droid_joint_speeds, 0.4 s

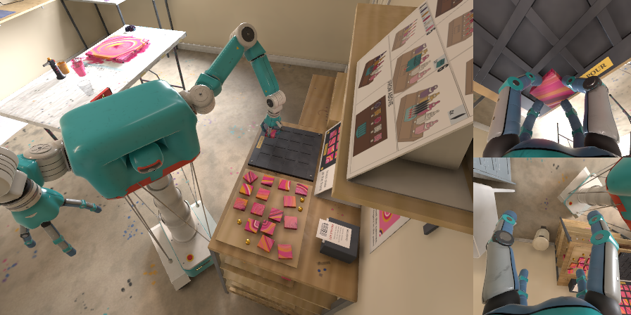R joints 99 69 -49 109 123 -115 -16, 342 -242 1268, 0 1 -100, 0 100 1, 126, tips 0 -73 123, 72 0 123, 0 72 123, -72 0 123. L joints 62 132 -116 122 -87 43 -59, 105 600 904, -7 2 -100, 58 -81 -5, 45, tips 0 29 123, 29 0 123, 0 -29 123, -29 0 123. Torso joints 487. Base. Camera 775 -26 1781, -55 33 -76, 56 83 -4

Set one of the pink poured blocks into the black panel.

[0.00, 0.00, 0.00, 0.00, 0.00, 0.00, 0.00, 0.00, 0.000, 0.000, 0.000, 0.000, 0.000, 0.000, 0.000, 0.000, 0.000, 0.000, 0.000, 0.000, -0.02, -0.11, -0.04, -0.02, -0.07, -0.08, 0.11, 0.76, 0.000, 0.000, 0.000, 0.000, 0.000, 0.000, 0.000, 0.000, 0.000, 0.000, 0.000, 0.000, 0.000, 0.000, 0.000, 0.000]
